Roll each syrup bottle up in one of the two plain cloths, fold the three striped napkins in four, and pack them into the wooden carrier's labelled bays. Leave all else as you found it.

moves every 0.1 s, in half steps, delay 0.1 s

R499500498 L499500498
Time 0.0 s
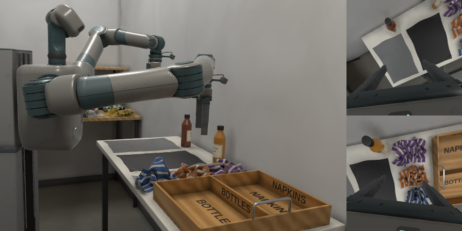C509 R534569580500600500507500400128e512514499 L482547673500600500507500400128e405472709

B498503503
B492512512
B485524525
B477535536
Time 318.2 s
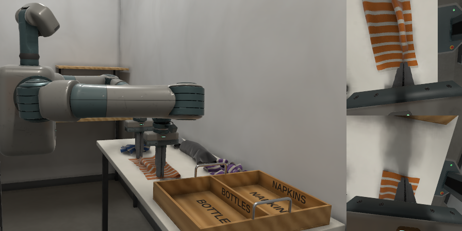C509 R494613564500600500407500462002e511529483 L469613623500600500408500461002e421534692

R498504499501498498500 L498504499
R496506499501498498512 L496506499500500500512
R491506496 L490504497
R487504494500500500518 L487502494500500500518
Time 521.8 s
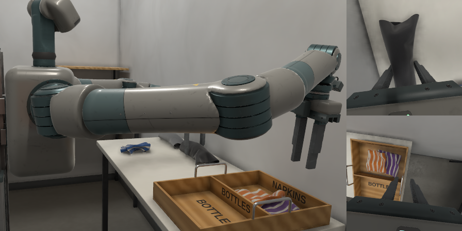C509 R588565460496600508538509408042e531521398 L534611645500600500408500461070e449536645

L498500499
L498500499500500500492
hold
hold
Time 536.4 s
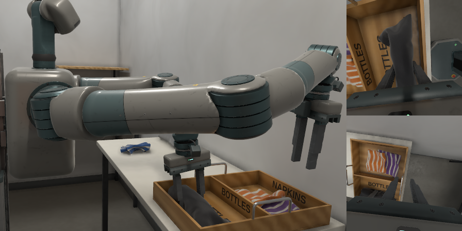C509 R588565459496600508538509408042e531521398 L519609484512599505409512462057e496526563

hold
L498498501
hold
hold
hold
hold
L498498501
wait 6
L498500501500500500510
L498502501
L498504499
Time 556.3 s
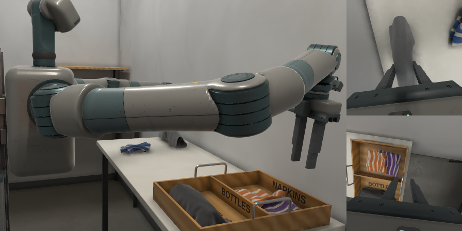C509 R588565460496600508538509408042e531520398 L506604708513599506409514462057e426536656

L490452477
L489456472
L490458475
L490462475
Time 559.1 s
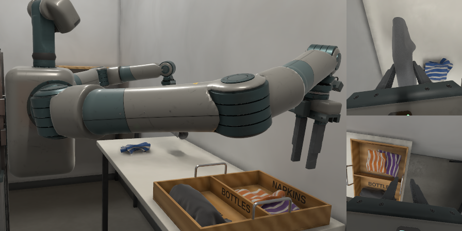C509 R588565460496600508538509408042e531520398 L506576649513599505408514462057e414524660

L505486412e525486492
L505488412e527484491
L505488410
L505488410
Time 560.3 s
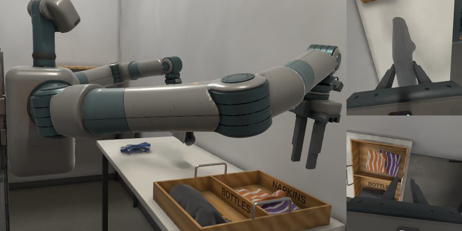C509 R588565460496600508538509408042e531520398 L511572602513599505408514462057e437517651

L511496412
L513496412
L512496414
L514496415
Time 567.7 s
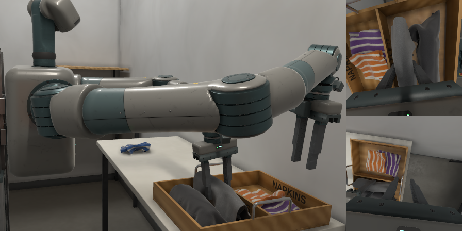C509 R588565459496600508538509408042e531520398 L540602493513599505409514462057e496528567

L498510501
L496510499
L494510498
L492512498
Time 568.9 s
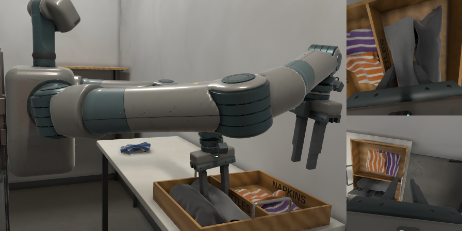C509 R588565459496600508538509408042e531520398 L539609492513599505409514462057e496532566

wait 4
L498500501
L498502501
hold
L498504501
L498498501
hold
hold
hold
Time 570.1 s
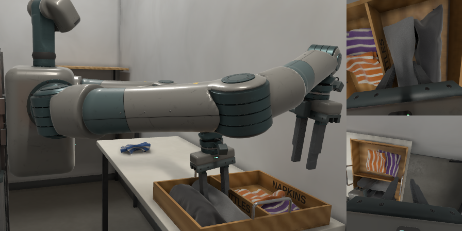C509 R588565459496600508538509408042e531520398 L539610492513599505409514462057e496532566

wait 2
L498502501500500500510
L498504501500500500506
hold
L498502501501500498503
hold
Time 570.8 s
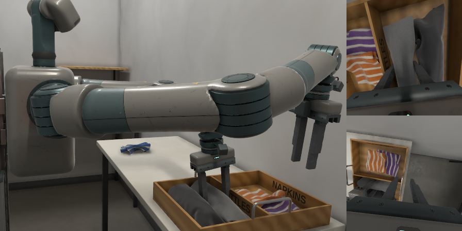C509 R588565459496600508538509408042e531520398 L539610493513599505409514462065e496533566

L500498500500500500503
L499498502
hold
L498498501
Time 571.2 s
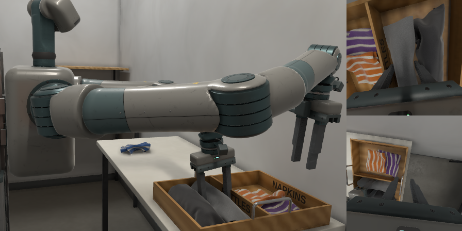C509 R588565459496600508538509408042e531520398 L539610493513599505409514462071e496533566

hold
hold
hold
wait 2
L498492499
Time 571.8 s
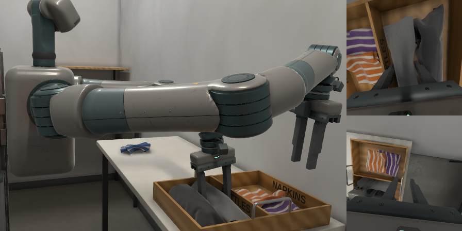C509 R588565459496600508538509408042e531520398 L539609493513599505409514462071e496532566

L498484499
L496476499
L496470499500498500503
L496466499
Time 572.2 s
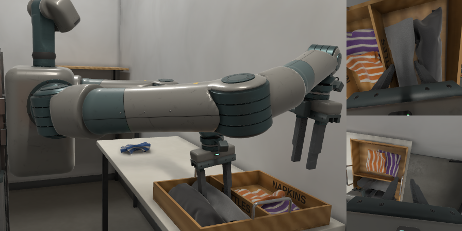C509 R588565459496600508538509408042e531520398 L539606492513599506409514462072e496530566

L494466498500500500504
L492464498
L492462500
L494462500
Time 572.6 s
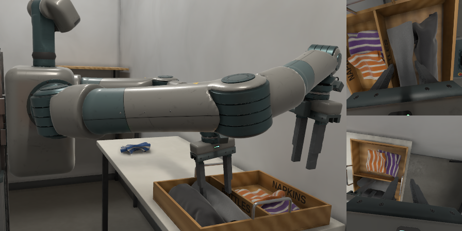C509 R588565459496600508538509408042e531520398 L538601492513599506409514462076e496528566

L494464500500500500504
L494464500
L493462502
L493460504
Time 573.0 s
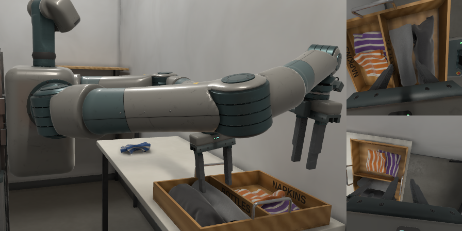C509 R588565459496600508538509408042e531520398 L538594492513599506409514462080e496524566

L493462504500500500503
L493464504e498474501
L493468504e498476501
L495474505e497480503
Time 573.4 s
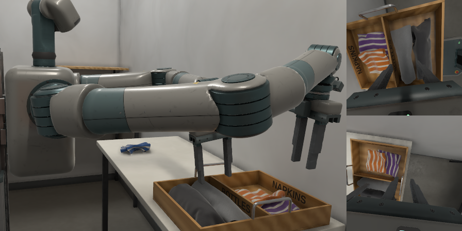C509 R588565459496600508538509408042e531520398 L537587493513599506409514462083e495519567

L495482505
hold
hold
hold
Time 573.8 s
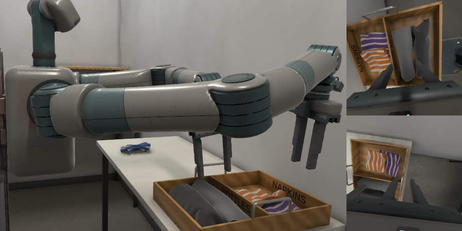C509 R588565459496600508538509408042e531520398 L536585493513599506409514462083e495518568

hold
L489488520500496500500
L477478539498490501497
L467468564496486501500
L458466580495482503500
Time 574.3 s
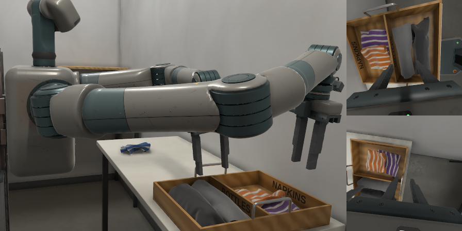C509 R588565459496600508538509408042e531520398 L534582498512599505410513458080e494516574

L454472589497480503500
L451482591497478505495e474486592
L453492591497476503500
L453498593497474503500
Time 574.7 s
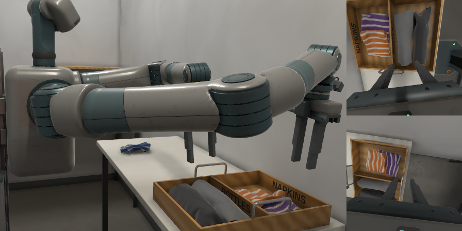C509 R588565459496600508538509408042e531520398 L526578513510599504416511446075e489514590

L452500597497474503500
L451502601498472501495
L450502605498470501500
L447504606498470501497
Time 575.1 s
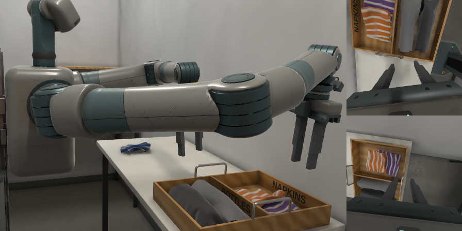C509 R588565459496600508538509408042e531520398 L518578530509599504426509433070e482514607

L449504608497468503500
L449504608497468503500e433502598
L449504608497468503500
L446506610498468501495
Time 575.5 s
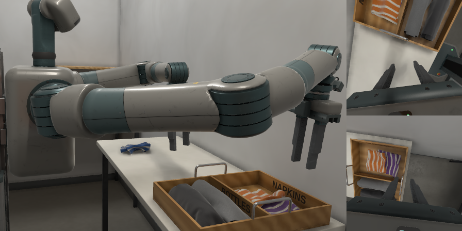C509 R588565460496600508538509408042e531520398 L509578548507600503440507420067e470515624

L448506610498468501500
L448506610498466501500
L451506609497466503500
L451506607497468503495
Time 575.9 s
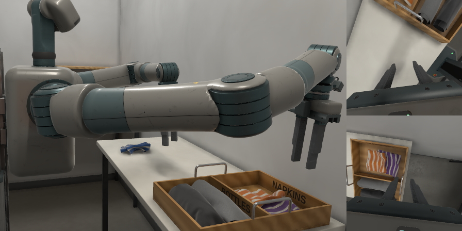C509 R588565460496600508538509408042e531520398 L501579567506600502457505410062e455517639

L453508608497468503500e401508571
L453508608499468502500
L452512609499466502500
L452514611499464502496
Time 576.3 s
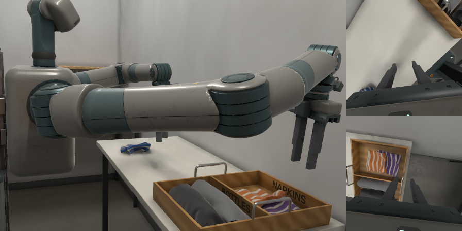C509 R588565460496600508538509408042e531520398 L494580583505600502472503404057e442518648

L450518613499462504500
L450522613499462504500
L450526611499462502500
L452528611501464502496
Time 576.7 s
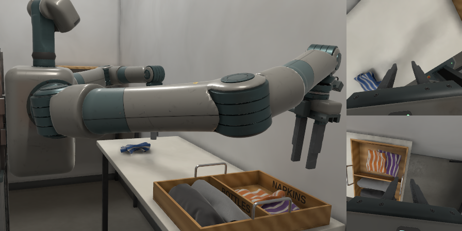C509 R588565460496600508538509408042e531520398 L485583602503600502494502400053e423522657

L454528610501464502500e400516525
L455530606501466502497
L457530600499468502500
L458532595499472502500
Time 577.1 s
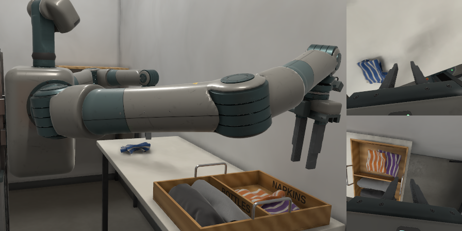C509 R588565460496600508538509408042e531520398 L478588620501600502515502401046e406526662

L460534589499476502500
L463536583501480502500
L465540578502482501500
L468546574502486501497
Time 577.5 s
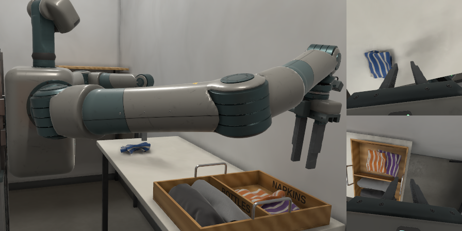C509 R588565460496600508538509408042e531520398 L470594637500600501530501405046e390530663

L471546565502488501500
L478540552
L486526531
L493512513501498498500
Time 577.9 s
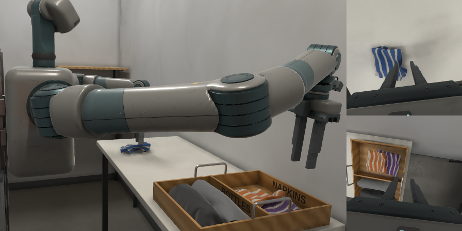C509 R588565460496600508538509408042e531520398 L466601647499600502535502406043e384533663

L497504503
hold
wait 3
L501502498
L501502496
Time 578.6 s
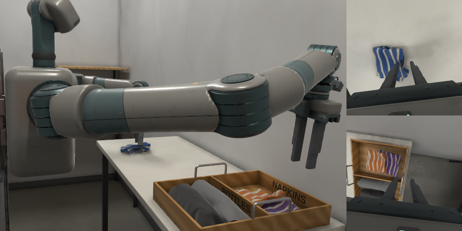C509 R588565460496600508538509408042e531520398 L466602647500600502535502406043e383533663

hold
hold
hold
L497504503500500500503
L497506510
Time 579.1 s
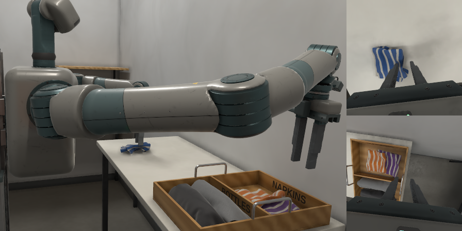C509 R588565460496600508538509408042e531520398 L467602647500600502535502406043e383533663

L496512514
L496514515501500502500
L496518514e499498502
L497518512e499498502
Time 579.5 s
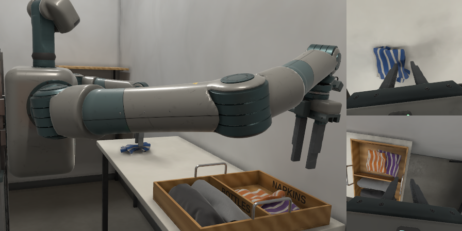C509 R588565460496600508538509408042e531520398 L466604649499600502535502406046e383533663

L496522509e498502499
L497524505e498504501
L497526503
L498524501
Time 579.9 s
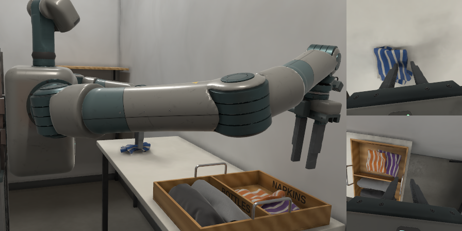C509 R588565460496600508538509408042e531520398 L466607651499600502535503406046e383534663

L498524501
L498522499
L498520499
L498516499
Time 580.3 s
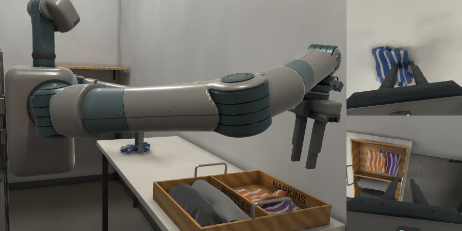C509 R588565460496600508538509408042e531520398 L466611651499600502535503406046e383535663

hold
hold
hold
hold
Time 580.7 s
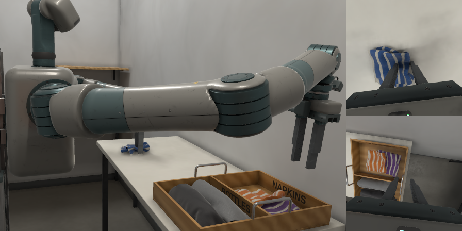C509 R588565460496600508538509408042e531520398 L466613651499600502535503406046e383535663

hold
L500502500
hold
L498504499
L498504499500500500503
L498502499500500500503
L498502499500500500493
L498502501501500498494
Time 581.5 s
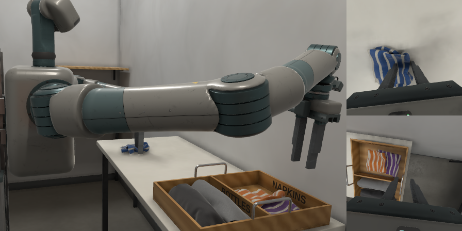C509 R588565460496600508538509408042e531520398 L466613651498600502535503406046e383535663

L497502505501500498496
L496502507
L496504507500500500490
L497504505
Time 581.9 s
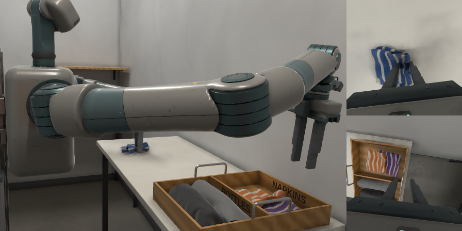C509 R588565460496600508538509408042e531520398 L465613652499600503535503406031e382535663

L497502505500500500496
L496502507
L496504507498500499495
L496504507
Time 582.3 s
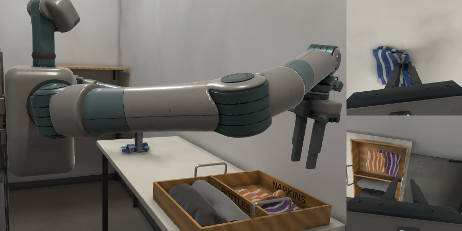C509 R588565460496600508538509408042e531520398 L465613653499600502535503406022e382535663

L497504505500500500496
L497502505
L497502505
hold
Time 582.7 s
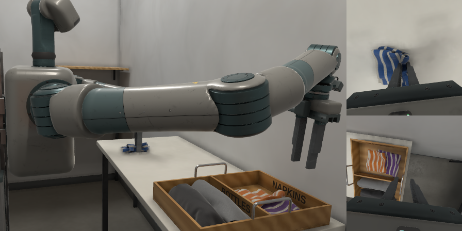C509 R588565460496600508538509408042e531520398 L465613654499600502535502406018e382535663

hold
hold
hold
L498504499500500500495
L498504501
